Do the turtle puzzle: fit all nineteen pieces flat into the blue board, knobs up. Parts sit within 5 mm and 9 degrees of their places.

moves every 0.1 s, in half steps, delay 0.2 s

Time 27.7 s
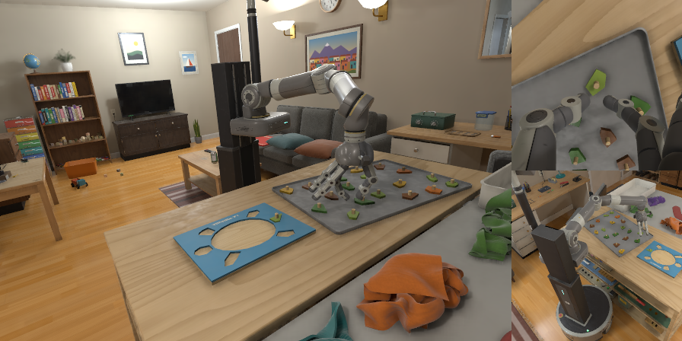C519 R572598466500600500400500502019t500478675i530623659m500520678r470624657e571513563

R501544490500498500500
R499546490
R500534496t500499500i500502498
R500522500t500502500i500501499m500496499r500499501
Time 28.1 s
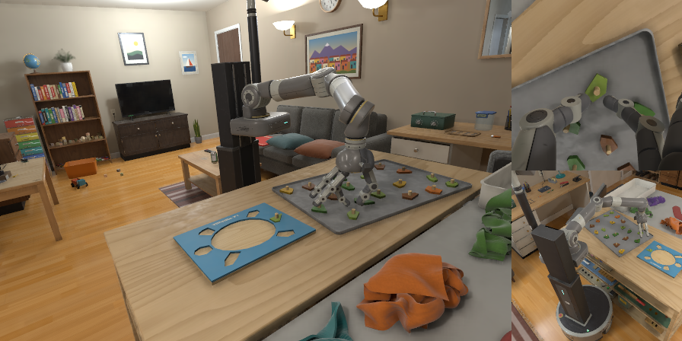C519 R572604464500600500400500501019t500478675i530623659m500520678r470624657e571516562

R500516500i500502498m500497500r500500499
R498510500t500504500m500496500
R498504500t500504501m500497501r500501499
Rm500496501
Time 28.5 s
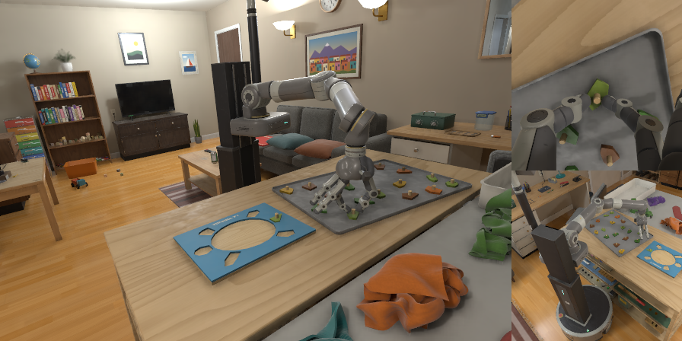C519 R572609464500600500400500501015t500479675i530622660m500517677r470623658e570519561

R500502500t500504500m500496500
Rt500505500m500499500
Rt500502499m500496498
R500500500t500505498i500501499m500490496r500496504
R500490500t500508497i500496503m500485494r500493506
R498474500t500509496i500493506m500484493r500493506
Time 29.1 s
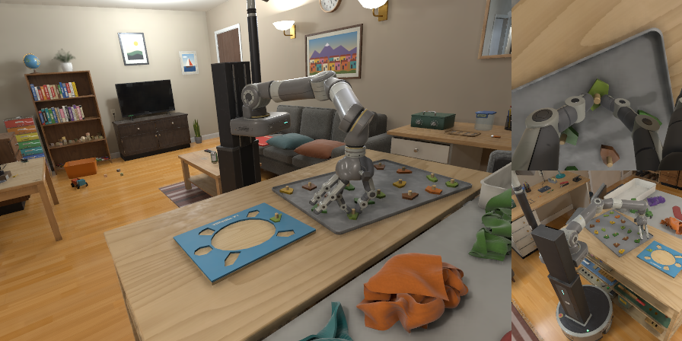C519 R572609464500600500400500501009t500483676i530622660m500515679r470625657e570519561

R490460497500490500500t500506497i500492506m500490496r500492506
R479454492500478500500t500504499m500494498r500492506
R465460485502462500500t500504498m500493497r500492506e479474484
R454468480502448500500t500505498i500496503m500491497r500492505e472476480
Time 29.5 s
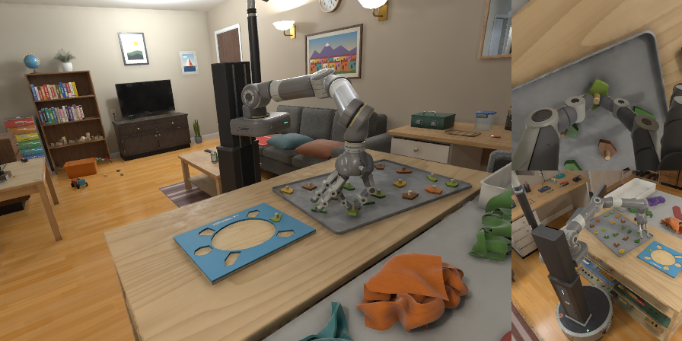C519 R571604464500600500400500498007t500483676i530614666m500513678r470617663e570516561

R444478476500440500500t500507497i500494504m500490496r500492505
R440486475500436500500t500508497i500495503m500488495r500493504
R438494475500434500500i500499501m500487495r500492504
R440498473500434500500t500509496i500498501m500486494
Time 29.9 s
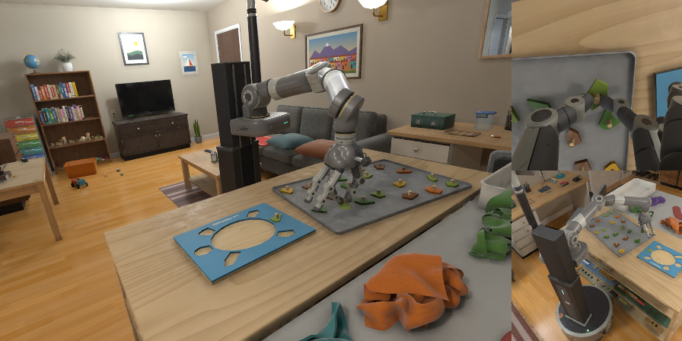C519 R561597459500600500408500462007t500483676i530609670m500513678r470607670e564510557

R440500475500434500500r500494503
R440498475500434500500i500498501r500494503e460494473
R438500475500434502500i500498501
R440502475500434502500
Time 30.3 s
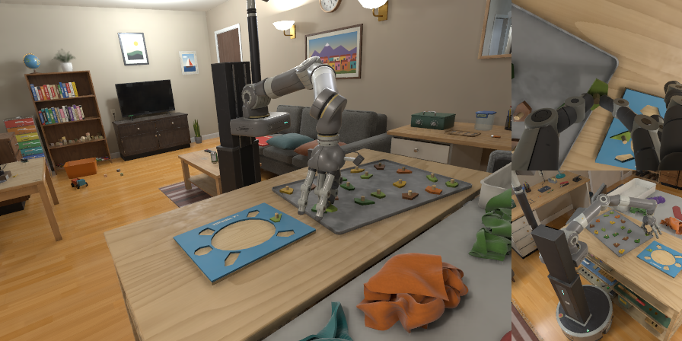C519 R548596454500600500438501421007t500483675i530605672m500513678r470599674e554505550

R438500473500434500500t500509497i500497501
R438498475500434498500
R438500475498436500500i500497501
R440502475498436500500i500495502
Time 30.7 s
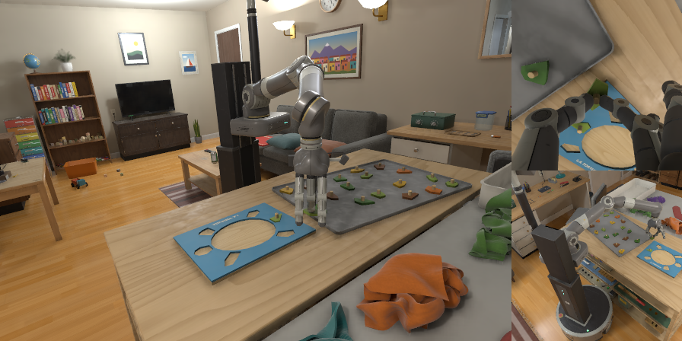C519 R534596448500600501486501401007t500483675i530602673m500513678r470595676e544505543

R444508476500438500500
R448512478500444500500i500495502
R461516483500456500500
R475514490498472500500
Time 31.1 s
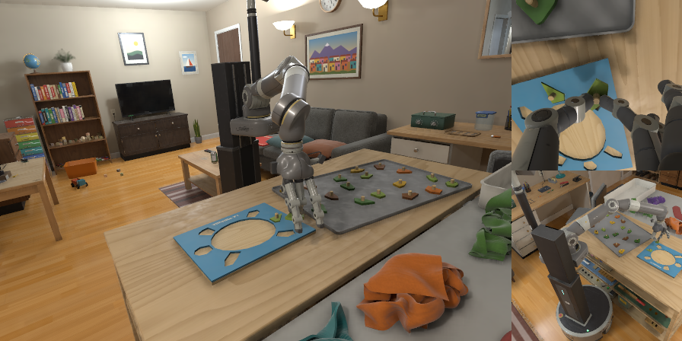C519 R520597442500600500535500406007t500483675i530597675m500513678r470595676e532505538

R488510495498486500500
hold
Rt500507497m500488495
Rt500504498m500492497
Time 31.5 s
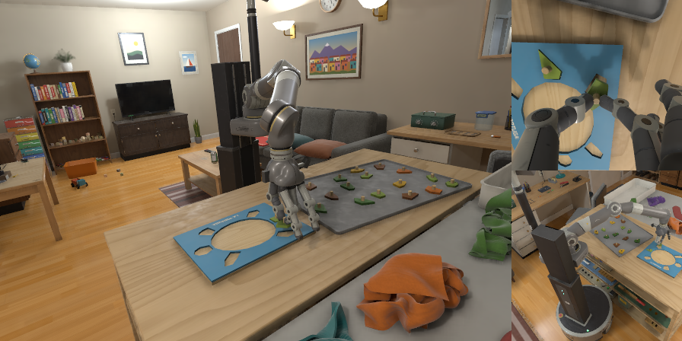C519 R514600440500600500556500417007t500483676i530594676m500513678r470595676e526507535

R500502500t500504499i500503499m500494498r500503499
R500512500500502500500i500505498r500505498
R502524500i500506497r500505497e508522497
R502526502500502500500r500504498e508520497
R502522500e502514496
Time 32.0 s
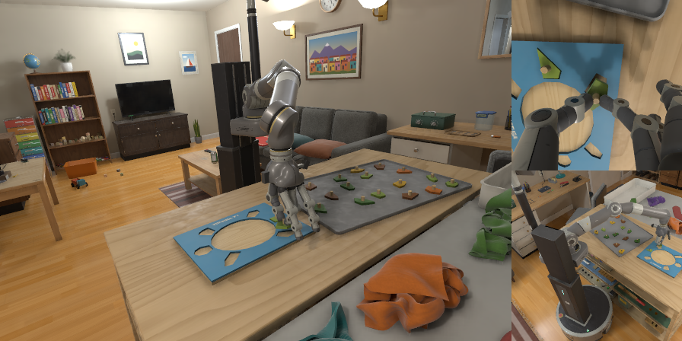C519 R514601440500600500556500417008t500483676i530597675m500513678r470597675e526508535

R498516500e500510496
R498514500500500500500e500508498
R500510500i500501499r500501499e498504498
R502506500
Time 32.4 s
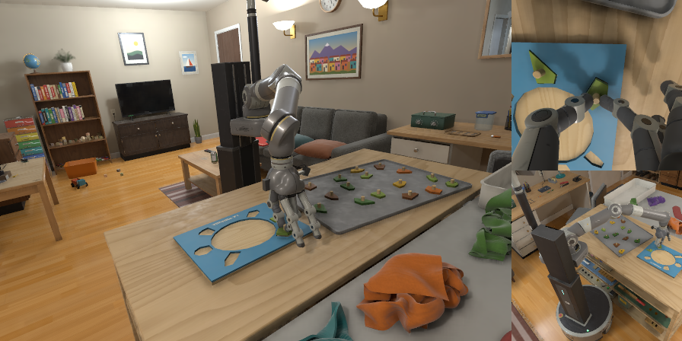C519 R514606440500600500555500417008t500483676i530601673m500514678r470602673e527512534

R500504500
hold
Rt500505498m500493497
Rt500504498i500499501r500499501
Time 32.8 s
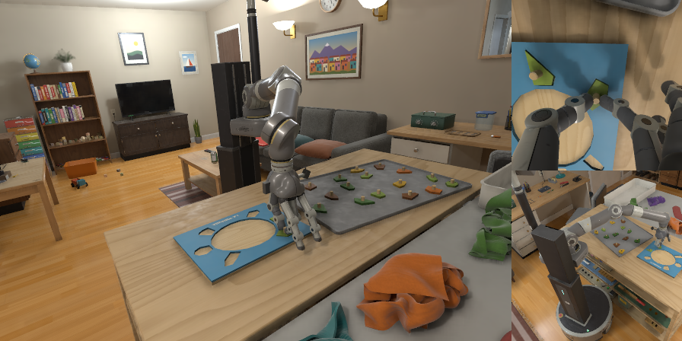C519 R514608440500600500555500417008t500483676i530602672m500514678r470602673e526512534

Rt500503499i500500501m500495498r500499500
Rt500501500i500500501m500498500
Rt500499500i500500499m500501500r500501500
Rt500498500m500502500
Rt500497500i500500499m500503500
Rt500497500r500499500
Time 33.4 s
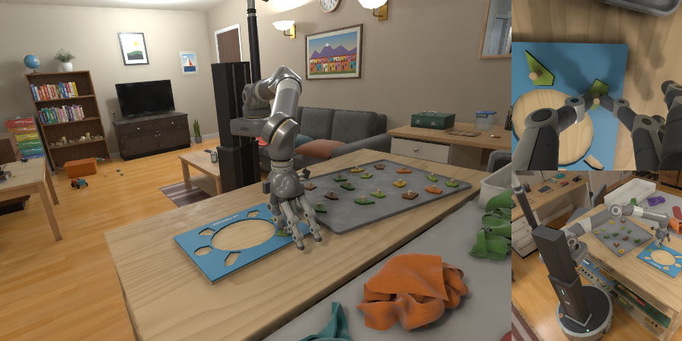C519 R514608440500600500555500417009t500482676i530602673m500514679r470602673e526512534

hold
Rt500497500
R500498500t500495501i500503499m500505500r500503498
R500484500i500513493r500513492
R504466502t500498500i500516490r500515490
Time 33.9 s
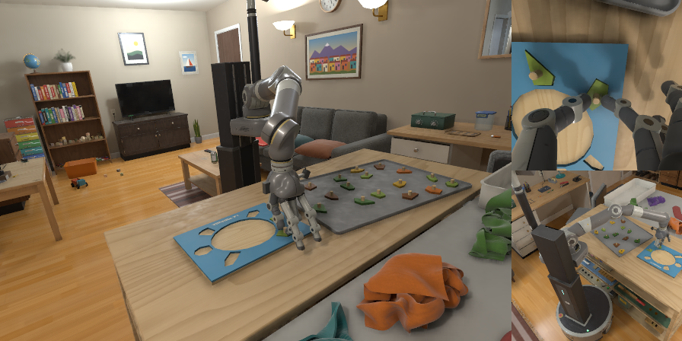C519 R514608440500600500555500417015t500479676i530602672m500517678r470602673e526512534

R517454511t500501500i500516489m500501500r500514490
R534454525i500511492m500499500r500511492
R563458541i500507495r500508494
R587468555
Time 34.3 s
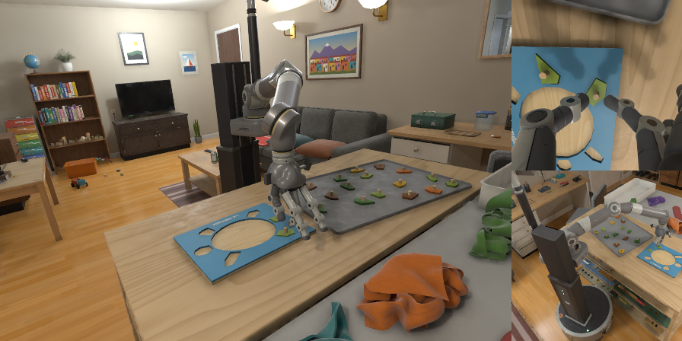C519 R517601441500600499555499417021t500477676i530619661m500521678r470618662e528508536

R601478564i500501499r500501499e579454554
R606488570r500502498
R608494570i500502498
R608498570
